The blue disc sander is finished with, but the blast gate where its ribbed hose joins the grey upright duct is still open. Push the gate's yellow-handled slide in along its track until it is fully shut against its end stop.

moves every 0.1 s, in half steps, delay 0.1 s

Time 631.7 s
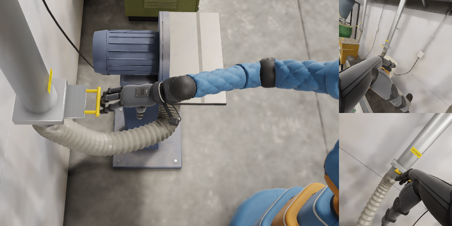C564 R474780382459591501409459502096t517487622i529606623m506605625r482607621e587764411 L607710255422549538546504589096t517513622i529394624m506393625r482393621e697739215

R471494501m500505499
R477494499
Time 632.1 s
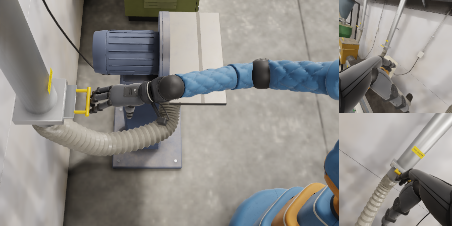C564 R467780382459591501409459502096t517487622i529606623m506601626r482607621e581761408 L608710255422549538546504589096t517513622i529394624m506393625r482393621e697739215

R485496499m500514496
Rm500518496
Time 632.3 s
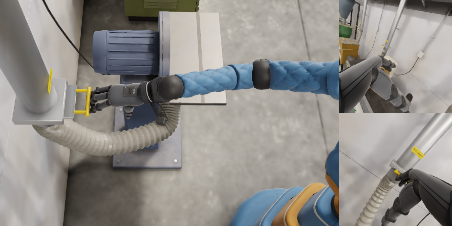C564 R467779382458591501409458502096t517487622i529606623m506598626r482606621e580761408 L608710255422549538546504589096t517513622i529394624m506393625r482393621e697739215

Rm500520495
Rm500522495r500502499
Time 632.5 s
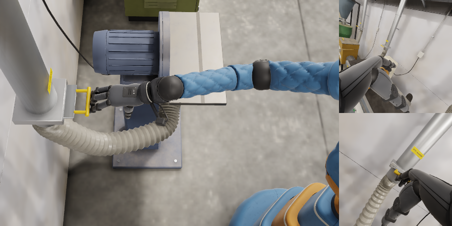C564 R467779382458591501409458503096t517487622i529606623m506597626r482606622e580761407 L608710254422549538546504589096t517513622i529394624m506393625r482393621e697739215

R490496500m500524494
R506496501m500525493r500502499
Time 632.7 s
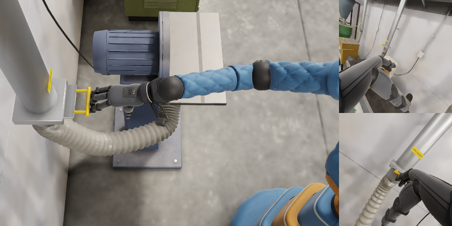C564 R467779382457590501410457503096t517487622i529606623m506597626r482606621e581761407 L608710254422549538546504589096t517513622i529394624m506393625r482393621e697739215

R527496502m500526492r500502500
R556484501m500522493
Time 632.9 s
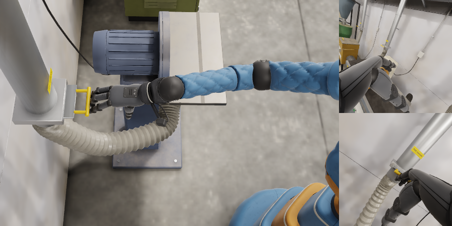C564 R468780382458591501409458503096t517487622i529606623m506604626r482607621e582762408 L608710254422549538546504589096t517513622i529394624m506393625r482393621e697740215

R582476501m500515494r500499500e550514537
R597472503m500495502r500499500
